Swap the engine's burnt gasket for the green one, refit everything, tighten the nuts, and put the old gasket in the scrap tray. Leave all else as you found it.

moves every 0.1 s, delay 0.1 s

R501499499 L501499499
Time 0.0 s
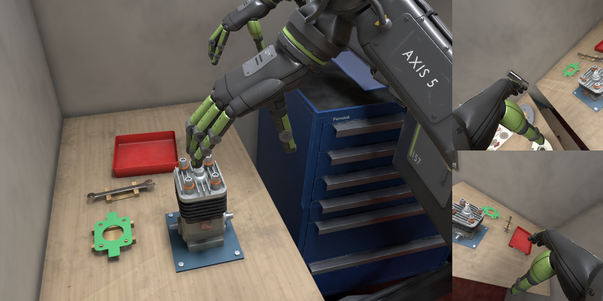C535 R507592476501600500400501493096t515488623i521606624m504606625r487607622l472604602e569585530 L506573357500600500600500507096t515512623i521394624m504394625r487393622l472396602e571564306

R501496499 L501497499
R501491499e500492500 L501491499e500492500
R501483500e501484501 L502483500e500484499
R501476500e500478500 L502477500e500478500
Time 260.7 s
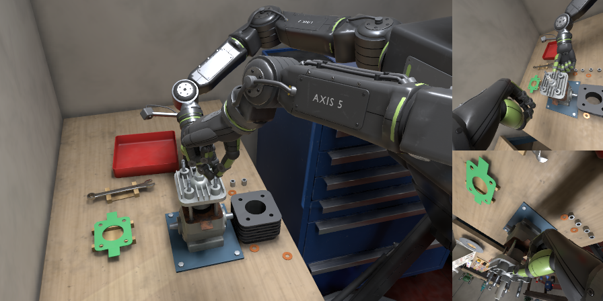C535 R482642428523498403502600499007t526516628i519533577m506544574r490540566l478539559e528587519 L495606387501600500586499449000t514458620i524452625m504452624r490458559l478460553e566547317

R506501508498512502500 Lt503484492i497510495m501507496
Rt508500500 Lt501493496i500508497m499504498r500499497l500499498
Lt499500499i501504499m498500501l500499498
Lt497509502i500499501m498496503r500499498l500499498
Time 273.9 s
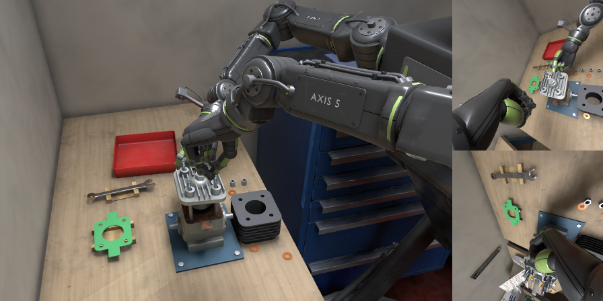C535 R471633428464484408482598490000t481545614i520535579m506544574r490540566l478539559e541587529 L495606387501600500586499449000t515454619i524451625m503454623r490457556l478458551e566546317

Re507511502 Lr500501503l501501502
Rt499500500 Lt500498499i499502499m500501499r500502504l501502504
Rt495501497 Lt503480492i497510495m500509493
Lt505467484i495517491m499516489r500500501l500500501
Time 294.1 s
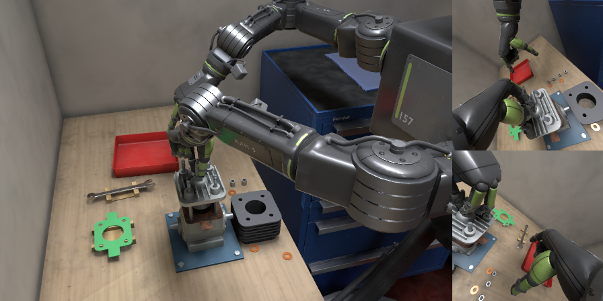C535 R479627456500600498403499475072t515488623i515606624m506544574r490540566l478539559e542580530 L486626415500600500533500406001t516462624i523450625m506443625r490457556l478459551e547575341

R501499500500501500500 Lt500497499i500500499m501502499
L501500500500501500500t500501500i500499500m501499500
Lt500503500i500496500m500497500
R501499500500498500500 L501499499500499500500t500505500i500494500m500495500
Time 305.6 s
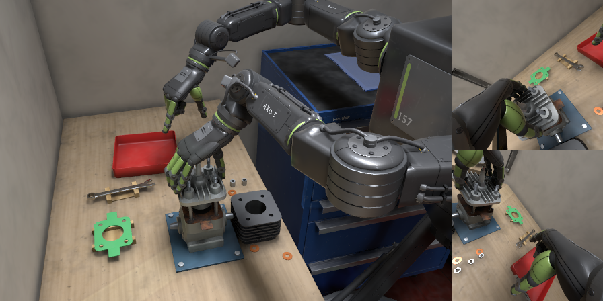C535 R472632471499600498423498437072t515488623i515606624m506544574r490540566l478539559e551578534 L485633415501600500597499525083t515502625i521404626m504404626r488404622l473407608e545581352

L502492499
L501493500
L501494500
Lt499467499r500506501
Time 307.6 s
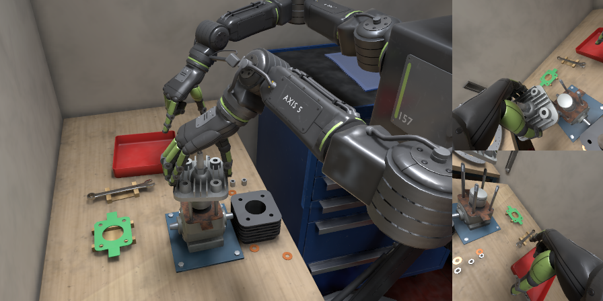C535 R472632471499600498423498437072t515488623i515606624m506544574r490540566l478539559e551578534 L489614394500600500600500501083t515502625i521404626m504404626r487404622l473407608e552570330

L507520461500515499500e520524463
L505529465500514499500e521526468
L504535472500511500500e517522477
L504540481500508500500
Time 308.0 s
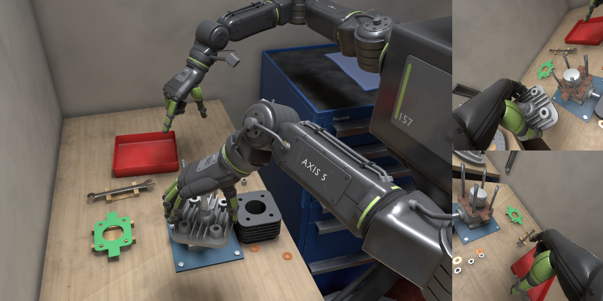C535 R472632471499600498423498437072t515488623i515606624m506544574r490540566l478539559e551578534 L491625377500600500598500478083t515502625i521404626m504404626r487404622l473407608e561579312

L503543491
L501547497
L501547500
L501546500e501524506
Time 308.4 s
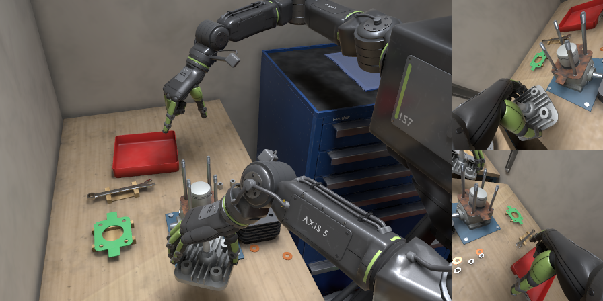C535 R472632471499600498423498437072t515488623i515606624m506544574r490540566l478539559e551578534 L491646374500600500596500474083t515502625i521404626m504404626r487404622l473407608e565590309

L501544499e502523506
L502540499e502520506
L502528500
L501515500
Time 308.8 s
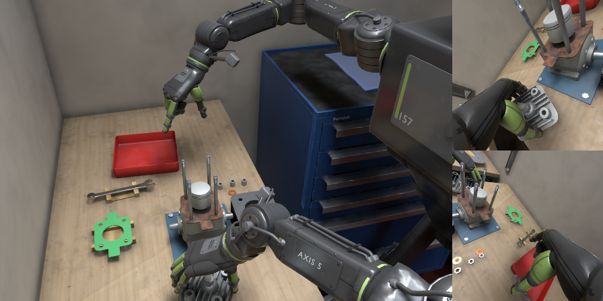C535 R472632471499600498423498437072t515488623i515606624m506544574r490540566l478539559e551578534 L492665374501600500596499474083t515502625i521404626m504404626r487404622l473407608e566600311

L501508500
L502505499
L501502500
L501501500
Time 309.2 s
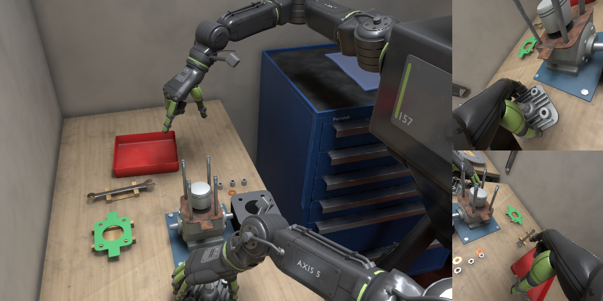C535 R472632471499600498423498437072t515488623i515606624m506544574r490540566l478539559e551578534 L491669374500600500596500474083t515502625i521404626m504404626r487404622l473407608e566604312

hold
hold
hold
R503500492500503500500t500516502i500489502
R506502484500507500500t500517500
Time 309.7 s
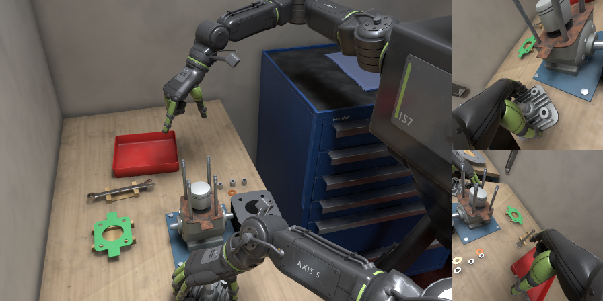C535 R472632471499600498423498437072t515488623i515606624m506544574r490540566l478539559e551578534 L491670374500600500597500474083t515502625i521404626m504404626r487404622l473407608e566604313

R508504474501511500500t500514498i500487501
R510506467501514500500t500509493i500489493
R510506464500515500500t501511486i500489490
R510506464500515500500t501510485i501488483
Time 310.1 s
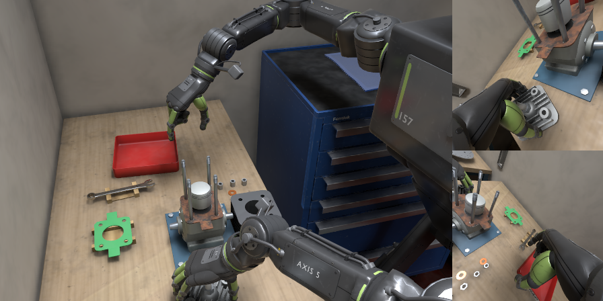C535 R475634461499600499414499449046t515506622i515589625m506544574r490540566l478539559e546580532 L491670374500600500597500474083t515502625i521404626m504404626r487404622l473407608e566604313

R508507466500514500500t501511489i501490488
R507508467500511500500t500504494i501492492
R505510469500508500500i500498498
R504511470500506500500t500500499i500499499
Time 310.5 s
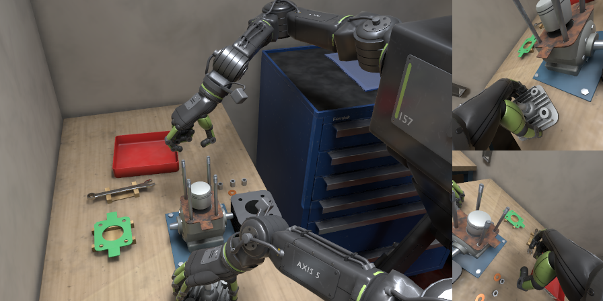C535 R478638445500600499406500467026t517519607i516575608m506544574r490540566l478539559e535585525 L491670374500600500597500474083t515502625i521404626m504404626r487404622l473407608e566604313

R504511473500505500500t500504500i501497499m500500499r500500499
R504510477500503501500t500502500i500498500m499500500r500501500
R504510483t500504500i501495499m500500499r500500499e488506486
R504509487500501500500t500499500i500500501m500500501r500500501
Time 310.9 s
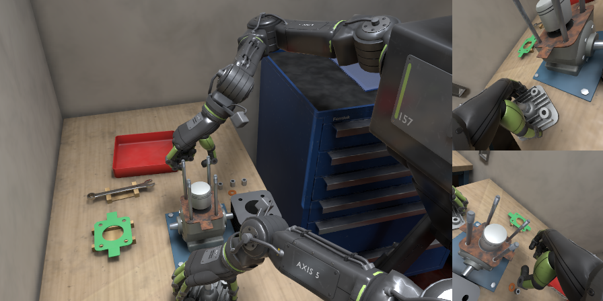C535 R480644434500600499403500474022t516521606i517573607m506544574r490540566l478539559e526592515 L491670374500600500597500474083t515502625i521404626m504404626r487404622l473407608e566604313

R503506490t500499500i500501500
R503504493500500500500t500499500
hold
R502499499
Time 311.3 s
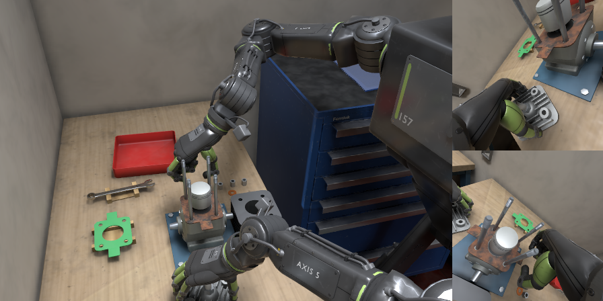C535 R481647429500600499403500475023t516520606i517573607m506544575r490540567l478539559e523593512 L491670374500600500597500474083t515502625i521404626m504404626r487404622l473407608e566604313

hold
hold
R501502499
R502505498
R502509497 Lt499468499i499516501m501511500r501505500
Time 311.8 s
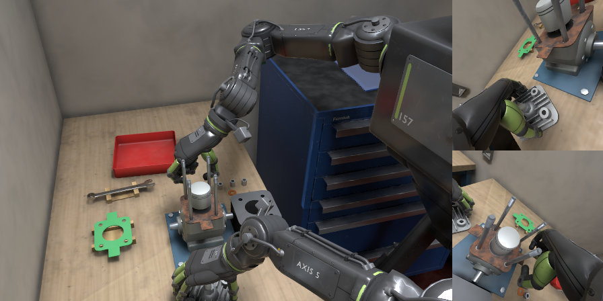C535 R481648429500600499403500475022t516521606i517573607m506544575r490540567l478539559e523594511 L491670374500600500597500474083t515502625i521404626m504404626r487404622l473407608e566604313

R502511497
R502510498
R502508498
R502505499
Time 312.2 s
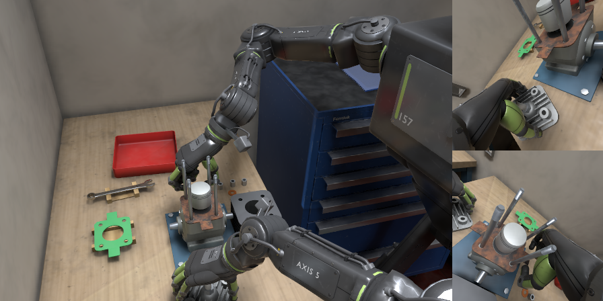C535 R481653428500600499403500475022t516521606i517573607m506544575r490540567l478539559e523596510 L491670374500600500597500474083t515502625i521404626m504404626r488404622l473407608e566604313

R502502500
R501500500
hold
hold
hold
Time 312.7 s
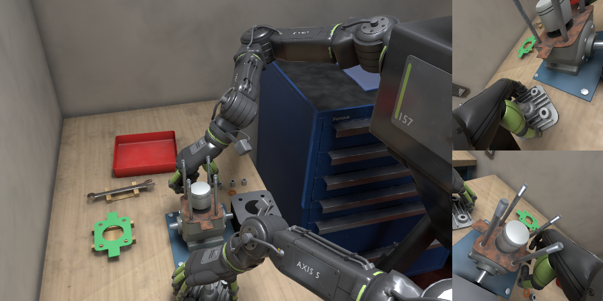C535 R481655428500600499403500475022t516521606i517573607m506544575r490540567l478539559e523597510 L491670374500600500597500474083t515502625i521404626m504404626r488404622l473407608e566604313

Rt501505500i501495500
hold
hold
Rt500502500i500496500
Rt500501500i500496500
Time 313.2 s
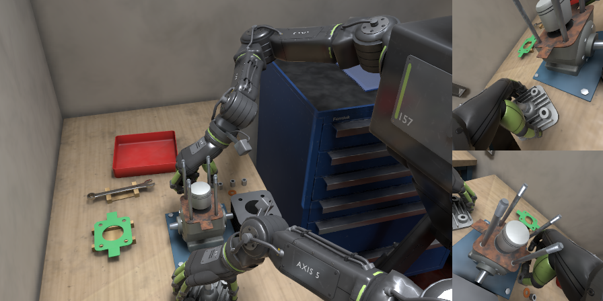C535 R481655428500600499403500475015t517525606i518568607m506544575r490540567l478539559e523597510 L491670374500600500597500474083t515502625i521404626m504404626r488404622l473407608e566604313

Rt500497500i500496500
Ri500496500
Ri500496500
Ri501495500
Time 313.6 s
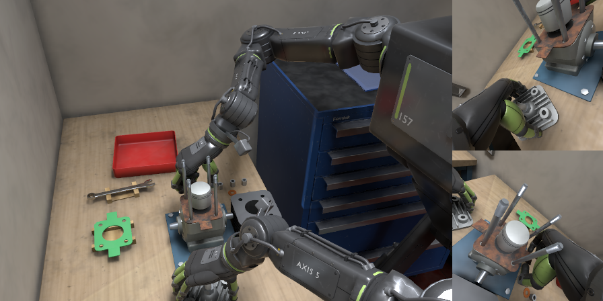C535 R481655428500600499403500475015t517524606i518564607m506544575r490540567l478539559e523597510 L491670374500600500597500474083t515502625i521404626m504404626r488404622l473407608e566604313

Rt500502500i500499500m500500499r500500499
Rt500505499i501497498m500500497r500500497l501500498
Rt500507498i501496497
Rm500500497r500500497l501501497
Rt501505499i501494498m500500497r500500497
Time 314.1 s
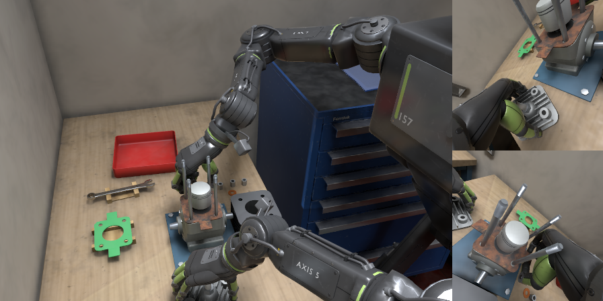C535 R481655428500600499403500475011t517527606i518562607m506544572r490540564l479539558e523597510 L491670374500600500597500474083t515502625i521404626m504404626r488404622l473407608e566604313

Rt500503500m500500497r500500497l501500498
Rt500501500i500496499m500500497r500500497l500500498 Lt501468499r500506501
Rm500500497l500500498 L501498499
Rr500501498l500501499
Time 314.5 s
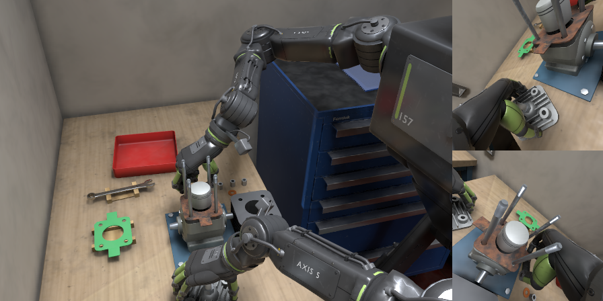C535 R481654428500600498403500475009t517529606i518563608m506544569r490540561l479540555e523597510 L491670374500600500597500474083t515502625i521404626m504404626r488404622l473407608e566604313

Ri501495498
hold
R502498500
R502493500
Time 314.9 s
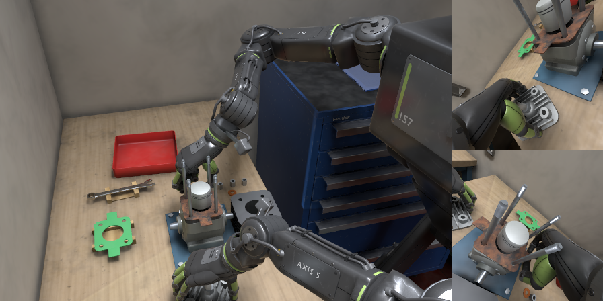C535 R481654428500600498403500475009t517529606i518562607m506544567r490541560l479540554e523597510 L491670374500600500597500474083t515502625i521404626m504404626r487404622l473407608e566604313

R502488499
R502482499
R502477499
R502474500 Lt499469499i500516501r500505500
